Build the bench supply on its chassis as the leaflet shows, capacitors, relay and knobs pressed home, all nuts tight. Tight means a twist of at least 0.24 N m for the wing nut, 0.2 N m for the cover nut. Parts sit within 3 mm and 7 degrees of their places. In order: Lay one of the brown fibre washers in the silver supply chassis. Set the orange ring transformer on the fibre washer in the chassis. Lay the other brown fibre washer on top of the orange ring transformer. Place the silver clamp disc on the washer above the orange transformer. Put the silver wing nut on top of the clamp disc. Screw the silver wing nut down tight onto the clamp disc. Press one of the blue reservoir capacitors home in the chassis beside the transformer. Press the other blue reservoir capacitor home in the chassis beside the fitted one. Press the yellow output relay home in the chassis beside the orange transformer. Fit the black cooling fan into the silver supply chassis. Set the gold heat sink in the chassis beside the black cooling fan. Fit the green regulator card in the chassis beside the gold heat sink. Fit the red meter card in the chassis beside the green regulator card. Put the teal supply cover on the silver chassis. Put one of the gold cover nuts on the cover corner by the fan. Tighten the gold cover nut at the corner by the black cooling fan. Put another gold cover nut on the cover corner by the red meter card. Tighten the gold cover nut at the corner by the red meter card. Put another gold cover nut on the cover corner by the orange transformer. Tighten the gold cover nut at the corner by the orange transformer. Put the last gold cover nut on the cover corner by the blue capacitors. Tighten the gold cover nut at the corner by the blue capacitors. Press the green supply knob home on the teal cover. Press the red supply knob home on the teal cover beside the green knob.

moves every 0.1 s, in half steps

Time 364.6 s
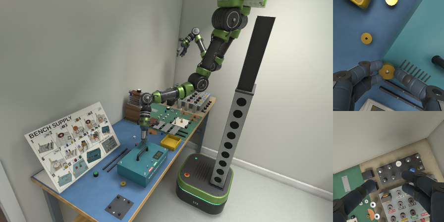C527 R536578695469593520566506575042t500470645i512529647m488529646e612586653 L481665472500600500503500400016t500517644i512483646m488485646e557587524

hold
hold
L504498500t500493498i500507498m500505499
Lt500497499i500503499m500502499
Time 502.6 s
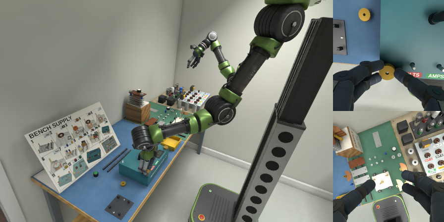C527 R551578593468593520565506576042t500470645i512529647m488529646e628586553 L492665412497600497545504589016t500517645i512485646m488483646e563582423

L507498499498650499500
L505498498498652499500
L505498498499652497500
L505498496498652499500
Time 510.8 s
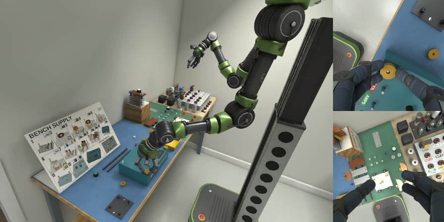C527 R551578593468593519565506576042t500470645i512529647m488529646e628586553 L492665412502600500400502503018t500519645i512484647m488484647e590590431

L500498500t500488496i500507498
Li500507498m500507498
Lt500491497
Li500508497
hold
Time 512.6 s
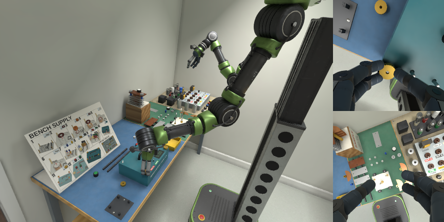C527 R551578593468593519565506576042t500470645i512529647m488529646e628586553 L492665412500600497512503599015t500517645i512485646m488485646e568584423

L505498498501648498500
L505498498501648498500
L505496498499648497500
L505496498499648497500
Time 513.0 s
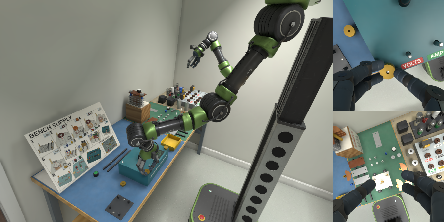C527 R551578593468593520565506576042t500470645i512529647m488529646e628586553 L493665412497600498586503550015t500517645i512484646m488485646e558579423

L504498498499648497500
L502498497499646497500
L501498498499630497500
L501498498499606497500
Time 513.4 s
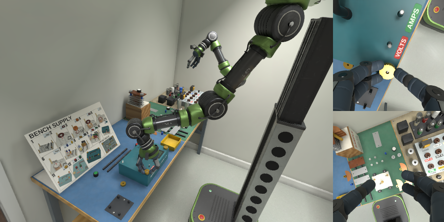C527 R551578593468593520565506576042t500470645i512529647m488529646e628586553 L493665411497600501596503473015t500517645i512484646m488485646e558580428

L501498498498570499500
L503498499500538500500
L503498499500516500500
hold
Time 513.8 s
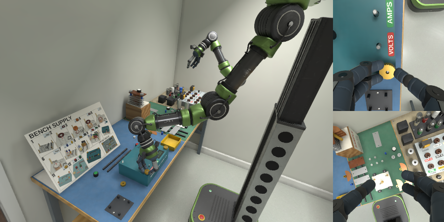C527 R551578593468593519565506576042t500470645i512529647m488529646e628586553 L493665411498600501584502445015t500517645i512484646m488485646e560581429

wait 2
Lt500495498i500505498m500504498
Lt500499500i500501500m500501500
Lt500501500i500499500m500499500
Lt500503500i500498500m500498500
Lt500504500i500497500m500496500
Li500497500
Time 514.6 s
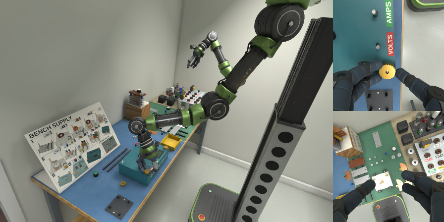C527 R551578593468593520565506576042t500470645i512529647m488529646e628586553 L493665411498600501583502445020t500519645i512482646m488483646e560581429

Li500497500m500497500
Lm500498500
L502496501t500501500
L502490501501500503500i500499500m500499500
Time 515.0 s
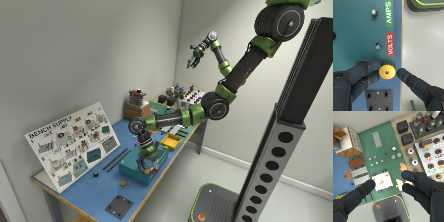C527 R551578593468593519565506576042t500470645i512529647m488529646e628586553 L493665411499600501583502445026t500522645i512479646m488479647e560581429

L502484501502492504500
L501482498502472505500i500499500
L498490499502442508500
L492506498501406510500
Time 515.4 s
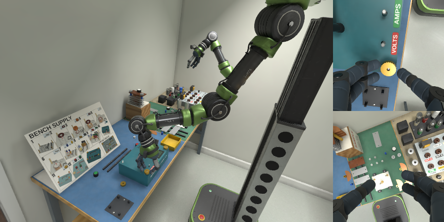C527 R551578593468593519565506576042t500470645i512529647m488529646e628586553 L492663411495600501592506461027t500523645i512478647m488478647e561582429

L491516500503378511500
L493514501502358508500
L500500504503350502500
L506484506506348494500
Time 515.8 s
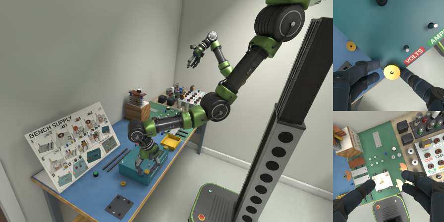C527 R551578593468593520565506576042t500470645i512529647m488529646e628586553 L491665411492600496593509536032t500527646i512478647m488478647e560580425

L508474507509350492500
L505474507508352493500t500495499
L507484504507354495500t500499500
L505490503504352498500
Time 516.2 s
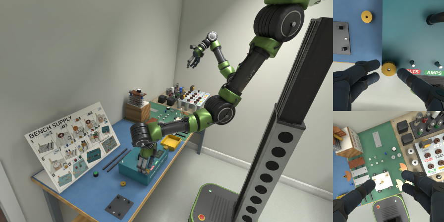C527 R551578593468593519565506576042t500470645i512529647m488529646e628586553 L492662412499600496538505593028t500523645i512478647m488478647e565582423

L503494502503360499500
L503496502502380501500
L503502502502412501500
L502512501502448501500
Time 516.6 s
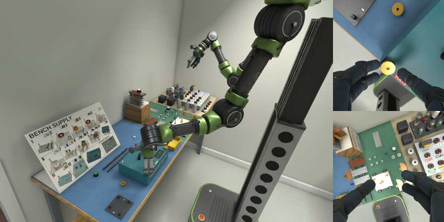C527 R551578593468593520565506576042t500470645i512529647m488529646e628586553 L492662412502600496475504597028t500523645i512478647m488478647e574586425

L503520499
L501522498
L503518499499498502500
hold
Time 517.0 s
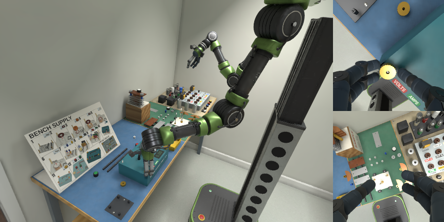C527 R551578593468593520565506576042t500470645i512529647m488529646e628586553 L492665412502600497469504595028t500523645i512478647m488478647e575587425

hold
hold
hold
hold
L502500501t500495500i500505500m500505500
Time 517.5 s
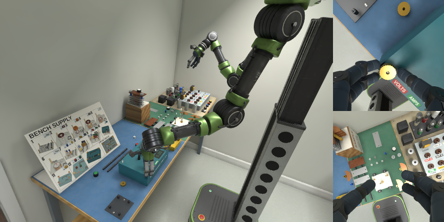C527 R551578593468593519565506576042t500470645i512529647m488529646e628586553 L492665412501600496469504595028t500523645i512478647m488478647e576587425

L501500503
Lt500495500i500505500m500505500
Lt500495500i500505500m500505500
Lt500495500i500501500m500501500
Lt500499500i500501500m500501500
Lt500487494i500512495m500512495
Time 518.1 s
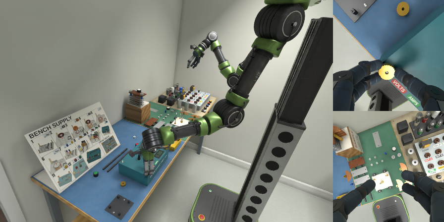C527 R551578593468593520565506576042t500470645i512529647m488529646e628586553 L492665412501600497469504595018t500517646i512482647m488482647e576587425

Lt500474486i500523490m500523490
Lt500467478i500529485m500529485
Lt500468480i500528486m500528486
hold
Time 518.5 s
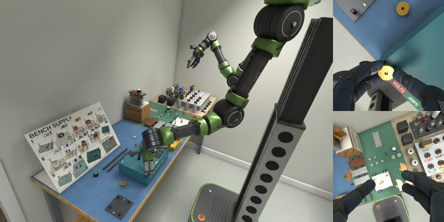C527 R551578593468593519565506576042t500470645i512529647m488529646e628586553 L492666412501600496469504595013t500514644i512484646m488485646e576587425

Lm500528486
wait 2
L503498499502508501500
L503498499502518501500
L503498499502532501500
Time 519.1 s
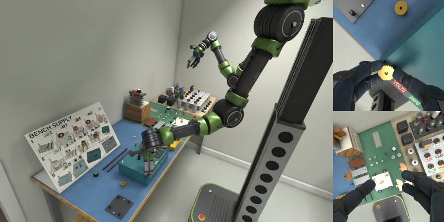C527 R551578593468593519565506576042t500470645i512529647m488529646e628586553 L492666412501600497474504597013t500514644i512484646m488485646e575586425

L503498499500544500500
L503498499500550500500
L503498499500552500500
L503498499500546500500
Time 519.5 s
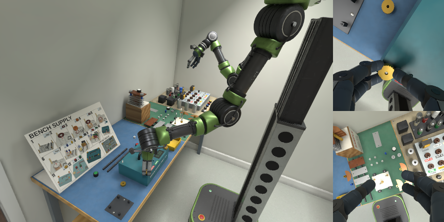C527 R551578593468593519565506576042t500470645i512529647m488529646e628586553 L492666412500600496497504600013t500514644i512484646m488485646e571585424

L503498499500538500500
hold
hold
hold
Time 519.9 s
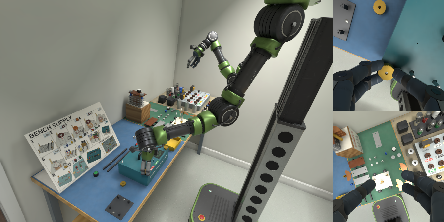C527 R551578593468593519565506576042t500470645i512529647m488529646e628586553 L492666412499600496513504599013t500514644i512484646m488485646e569584423

hold
L501498498502508501500
L501498498502516501500
L503498499500526500500
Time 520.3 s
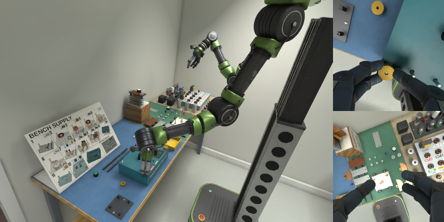C527 R551578593468593519565506576042t500470645i512529647m488529646e628586553 L492666412499600497518504598013t500514644i512484646m488485646e568584423

L503498499500532500500
L503498499501532498500
L501498498501526498500
L501496498500518500500t500470482i500528486
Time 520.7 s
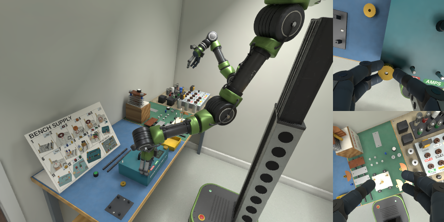C527 R551578593468593519565506576042t500470645i512529647m488529646e628586553 L492666412499600497533504594013t500514644i512484646m488485646e566583423

hold
hold
hold
hold
L501498498502506501500
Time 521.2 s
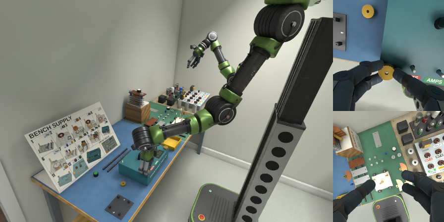C527 R551578593468593519565506576042t500470645i512529647m488529646e628586553 L492666412499600496536504593013t500514644i512485646m488485646e565583423

L501498498502514501500
L503498499500524500500
L503498499500532500500
L503498499500532500500
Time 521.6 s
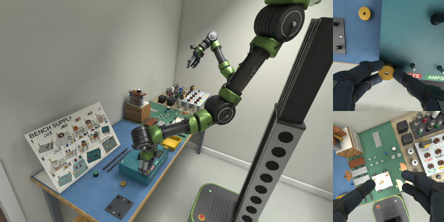C527 R551578593468593520565506576042t500470645i512529647m488529646e628586553 L492666412498600497545504589013t500514644i512485646m488485646e564582423

L501498498501528498500
hold
hold
hold
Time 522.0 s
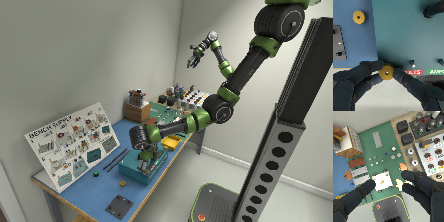C527 R551578593468593519565506576042t500470645i512529647m488529646e628586553 L492666412499600497555503584013t500515644i512485646m488485646e562581422

hold
L502498501500508500500
L502498501500516500500
L503498499500526500500
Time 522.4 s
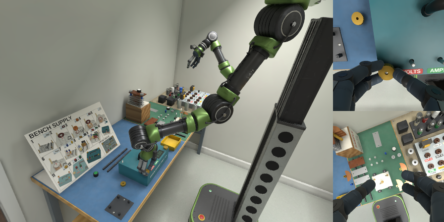C527 R551578593468593519565506576042t500470645i512529647m488529646e628586553 L492666412498600497559503581013t500514644i512485646m488485646e562581422

L503498499502532501500
L503498499502532501500
L501496498500528500500
L500496500500518500500
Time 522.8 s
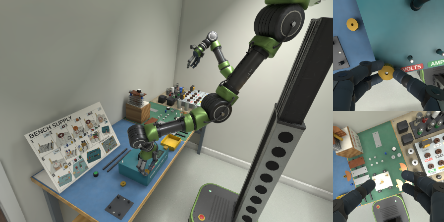C527 R551578593468593520565506576042t500470645i512529647m488529646e628586553 L492666412498600498571503570013t500514644i512485646m488485646e560580423

hold
hold
hold
L500498500500508500500
L502498501500516500500
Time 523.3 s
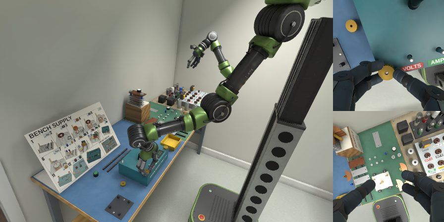C527 R551578593468593520565506576042t500470645i512529647m488529646e628586553 L492666412498600497573503568013t500515644i512485646m488485646e560580423

L503498499500526500500
L503498499500532500500
L501498498500532500500
L500496500500528500500
